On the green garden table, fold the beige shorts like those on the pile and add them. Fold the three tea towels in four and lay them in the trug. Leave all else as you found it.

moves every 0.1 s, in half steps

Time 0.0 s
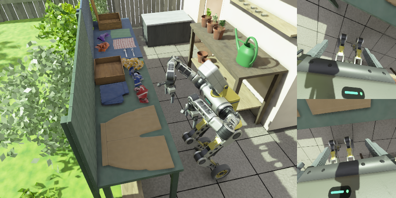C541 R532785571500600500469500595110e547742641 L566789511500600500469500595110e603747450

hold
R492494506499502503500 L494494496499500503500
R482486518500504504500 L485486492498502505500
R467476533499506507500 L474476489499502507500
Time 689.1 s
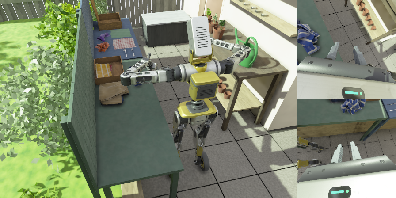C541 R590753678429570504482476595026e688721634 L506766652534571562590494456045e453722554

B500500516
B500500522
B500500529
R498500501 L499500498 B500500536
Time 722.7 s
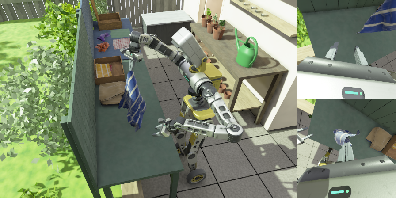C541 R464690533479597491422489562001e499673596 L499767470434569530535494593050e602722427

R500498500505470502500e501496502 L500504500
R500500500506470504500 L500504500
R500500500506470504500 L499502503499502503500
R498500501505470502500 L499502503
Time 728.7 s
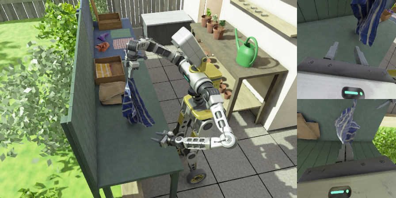C541 R462703533484598492545500411001e493680599 L498794482426537555560500580050e602744431

hold
hold
hold
hold
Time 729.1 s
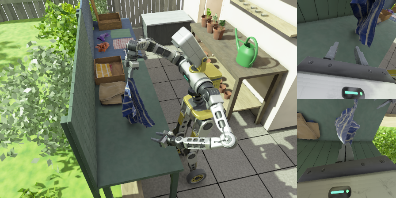C541 R462703533484598492545500411001e493680599 L498794482426537556560500580050e602744431

hold
hold
hold
hold
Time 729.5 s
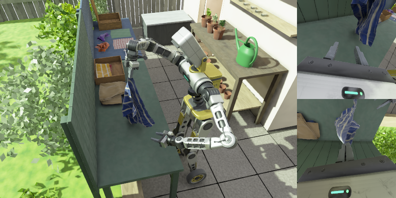C541 R462703533484598492545500411001e493680599 L498794482426537555560500580050e602744431

hold
hold
hold
hold
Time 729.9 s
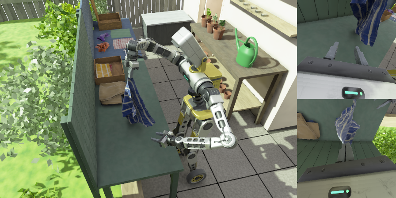C541 R462703533484598492545500411001e493680599 L498794482426537555560500580050e602744431

hold
hold
hold
hold
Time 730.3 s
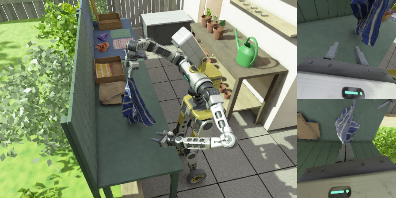C541 R462703533484598492545500411001e493680599 L498794482426537555560500580050e602744431

hold
hold
hold
hold
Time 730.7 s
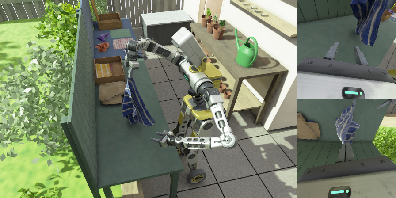C541 R462703533484598492545500411001e493680599 L498794482426537555560500580050e602744431

hold
hold
hold
hold
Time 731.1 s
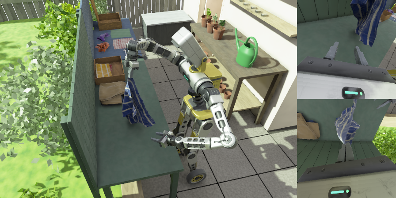C541 R462703533484598492545500411001e493680599 L498794482426537555560500580050e602744431

hold
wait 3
R499498498498502501500
R499496494498508501500
R500494491497512499500
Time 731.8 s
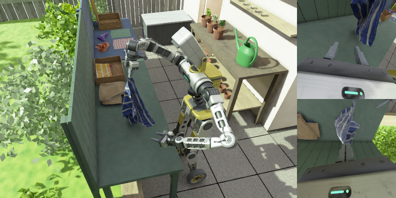C541 R462703532483598491543499410001e494680598 L498794482426537555560500580050e602744431

R501494488497516499500
R500494487497518499500
R497494486497518499500
R498494487497518499500
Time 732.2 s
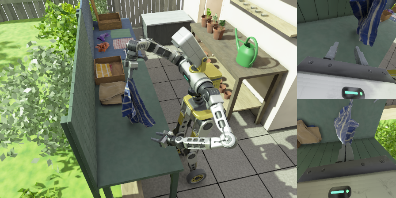C541 R462702529483598491531497405001e495679595 L498794482426537555560500580050e602744431

R498494487496518500500
R500492487496518500500
R498492487497518499500
R500494487497518499500
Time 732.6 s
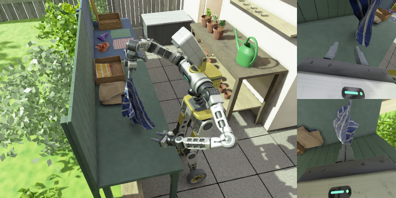C541 R462700527482598491518494402001e496678591 L498794482426537555560500580050e602744431

R498494487496518500500
R498492487495518498500
R500492487496518497500
R499492485497518499500
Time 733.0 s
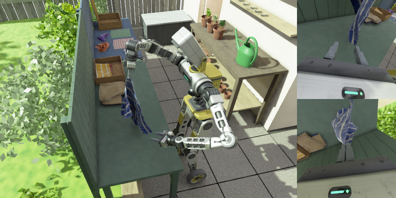C541 R461699524482598490504491400001e497678588 L498794482426537555560500580050e602744431

R500494487497518499500
R498494487496518500500
R498492487496518500500
R498492487497518499500
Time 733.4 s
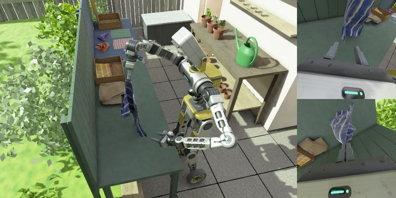C541 R461697521481598490491488401001e499677584 L498794482426537555560500580050e602744431

R500494487497518499500
R499496489497514499500
R499496494497510499500
hold
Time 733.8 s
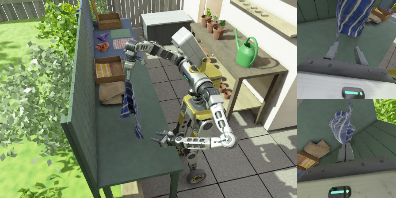C541 R461696519481598491480487403001e501677580 L498794482426537555560500580050e602744431

R499498498500502500500
hold
hold
hold
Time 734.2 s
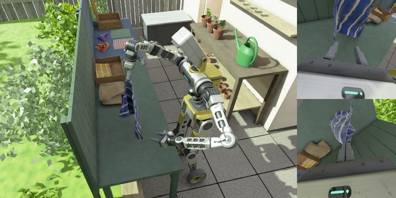C541 R461696518481598491480487403001e502677579 L498794482426537555560500580050e602744431

hold
hold
hold
hold
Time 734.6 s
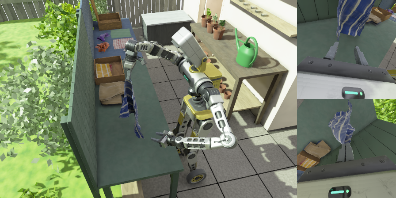C541 R461696518481598491480487403001e501677579 L498794482426537555560500580050e602744431

hold
hold
hold
hold
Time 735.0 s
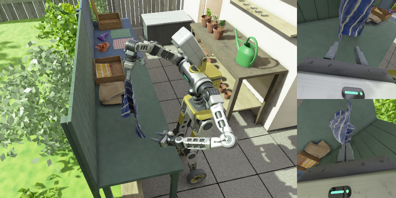C541 R461696519481598491480487403001e501677579 L498794482426537555560500580050e602744431

hold
hold
hold
hold
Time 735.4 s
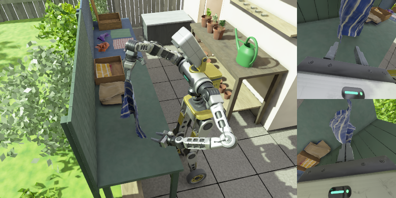C541 R461696519481598491480487403001e501677579 L498794482426537555560500580050e602744431

hold
hold
hold
hold
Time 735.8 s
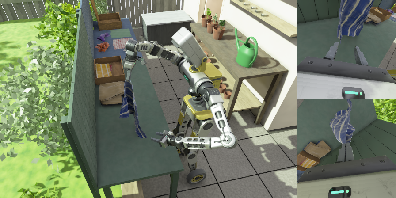C541 R461696519481598491480487403001e501677579 L498794482426537555560500580050e602744431

hold
hold
hold
hold
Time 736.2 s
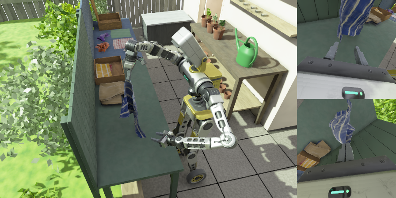C541 R461696519481598491480487403001e501677579 L498794482426537555560500580050e602744431

hold
hold
hold
hold
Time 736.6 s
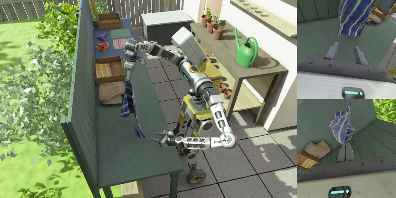C541 R461696519481598491480487403001e501677579 L498794482426537555560500580050e602744431

hold
hold
hold
hold
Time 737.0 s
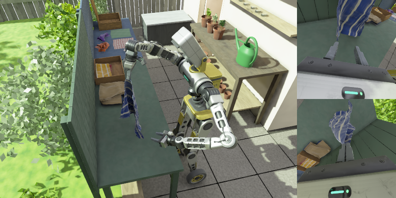C541 R461696519481598491480487403001e501677579 L498794482426537555560500580050e602744431

hold
hold
hold
hold
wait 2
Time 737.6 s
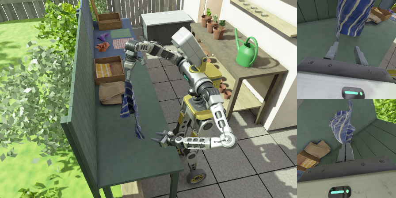C541 R461696519481598491480487403001e501677579 L498794482426537555560500580050e602744431

hold
hold
hold
hold
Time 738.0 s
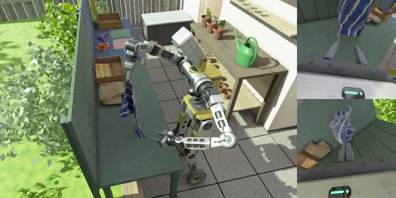C541 R461696519481598491480487403001e501677579 L498794482426537555560500580050e602744431

hold
hold
hold
hold
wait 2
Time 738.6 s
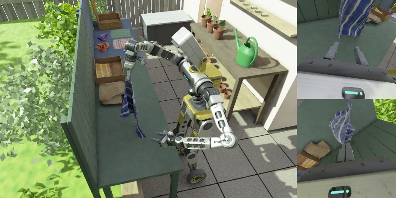C541 R461696519481598491480487403001e501677579 L498794482426537555560500580050e602744431

hold
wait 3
L489506497499500503508e502520508
L479512495499498507500
L465518493499496512500
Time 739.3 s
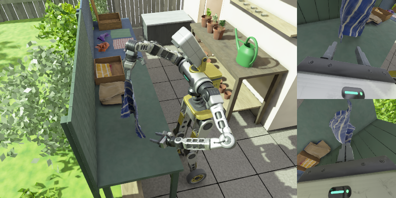C541 R461696519481598491480487403001e501677579 L496795482424536555559502580058e602748433

L454522494498494514500
L449522501497494515500
L450520508497494513500
L453516518499496507500
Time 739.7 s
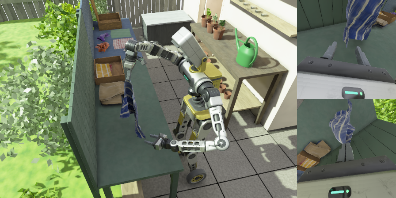C541 R461696519481598491480487403001e501677579 L486800482419528552556509583058e597761439

L456514525
L465512525
L475508517
L487504509
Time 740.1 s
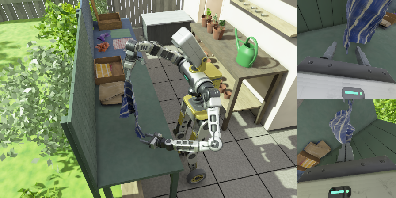C541 R461696519481598491480487403001e501677579 L478802487419527551555510583058e589765442

hold
hold
hold
L502500499500500500474
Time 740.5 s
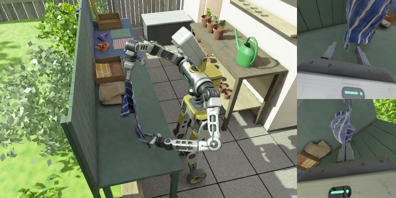C541 R461696519481598491480487403001e501677579 L477802487418528551555510583053e589765442

hold
hold
hold
L500500500500500500483
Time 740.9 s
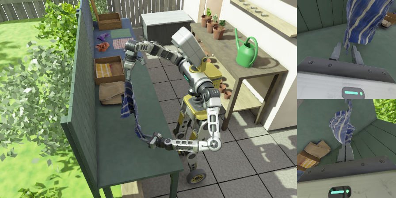C541 R461696519481598491480487403001e501677579 L478802487418528551555509583018e589765442

hold
hold
hold
L500500500500500500485
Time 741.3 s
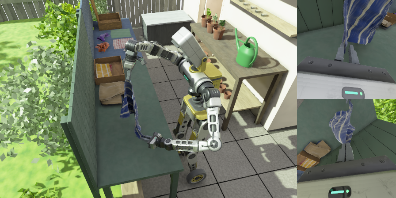C541 R461696519481598491480487403001e501677579 L478802487418528551555509583003e589765442

hold
hold
hold
hold
hold
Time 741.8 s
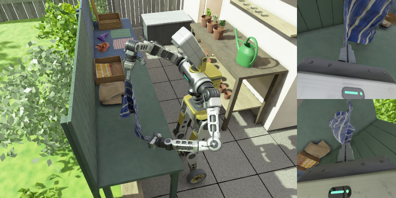C541 R461696519481598491480487403001e501677579 L478802487419528551555509583002e589765442

hold
hold
R504502503499506498500 L503492496496500497500
R507504505497510499500e498494517 L507482492494502496500
R511504508496516497500e497494524 L513472486490504494500
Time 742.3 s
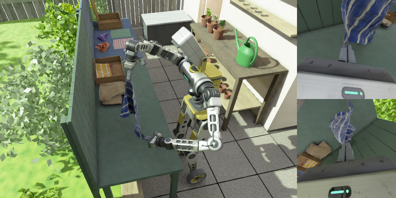C541 R461696519481598491476486404001e501676581 L478800486419530551556511582002e588762439

R513504511496520497500 L519466484489504492500
R514506511494520496500 L519464479488504490500
R514510511494520496500 L519464481486506491500
R515510512495522496500 L519464479484506490500
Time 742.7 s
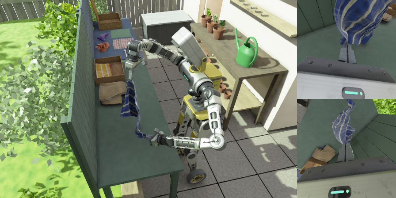C541 R464698521482598490462483409001e499676587 L482793482423539550559515579002e587745431

R516510510496520497500 L520466478482508487500e500426478
R516512510495518498500 L522468477479508486500
R516514510495518498500 L522470477478508484500
R515514512494518496500 L519470477478506484500
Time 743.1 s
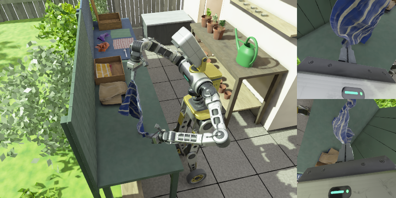C541 R468700523482598489449481416001e497676593 L487786477430554547565520574002e588731427

R516516510495518496500 L518470475477508485500
R516516510496518497500 L520470474477508485500
R518516509495518498500e498498526 L520468474477508485500
R518518509494518496500e498498526 L520468474477508485500
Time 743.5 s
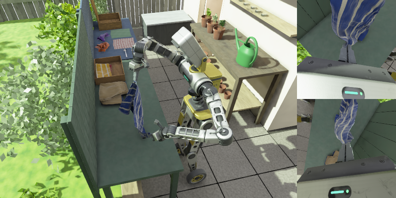C541 R471704526482598487438479425001e495677598 L491779472440569540571524566002e591726426

R518518509495518496500 L520468474477508485500
R518520509495518496500 L519468472478508484500
R520520508495518496500 L518468470478508484500
R520522508495516496500 L517468471477508485500
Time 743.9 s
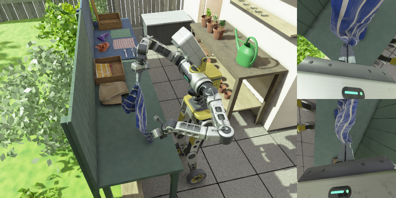C541 R475708527483598486427478435001e494678603 L496772465450581530578526558002e591723426

R522524507497516495500 L518468473476508483500
R520524508497516495500 L518466470476508483500
R520526508497516495500 L518468470477508485500
R520526508495516494500 L518468470477508485500
